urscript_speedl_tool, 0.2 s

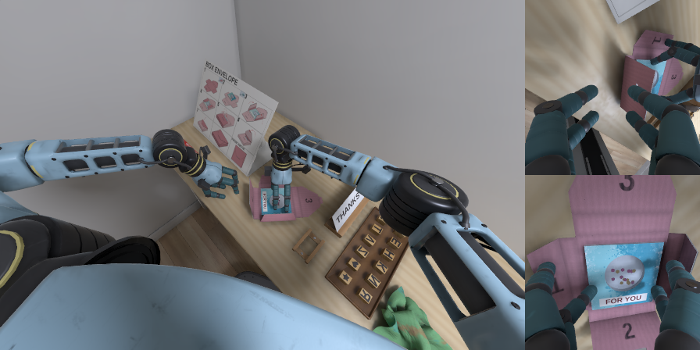R 59 555 310, 0 99 -17, 3 -17 -99, 112, tips 18 -74 128, 19 71 129, -19 59 132, -19 -28 134. L -108 488 286, 45 89 5, 88 -46 9, 34, tips 19 26 131, 19 -25 131, -19 -25 131, -19 26 131. Base. Camera 586, 0 82 57, 100 0 0

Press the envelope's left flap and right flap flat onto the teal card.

speedl(in_tool([-0.001, 0.012, -0.038, 0.57, -0.01, 0.00]), a=5) # right
rq_move(0) # right
set_thumb([0.000, -0.006, -0.005]) # right
set_index([0.000, 0.000, 0.000]) # right
set_middle([0.000, 0.000, 0.000]) # right
set_ring([0.000, 0.000, 0.000]) # right
speedl(in_tool([0.000, 0.000, 0.000, 0.00, 0.00, 0.00]), a=5) # left
rq_move(176) # left
set_thumb([0.000, 0.000, 0.000]) # left
set_index([0.000, 0.000, 0.000]) # left
set_middle([0.000, 0.000, 0.000]) # left
set_ring([0.000, 0.000, 0.000]) # left
set_base([0.000, 0.000, 0.00])
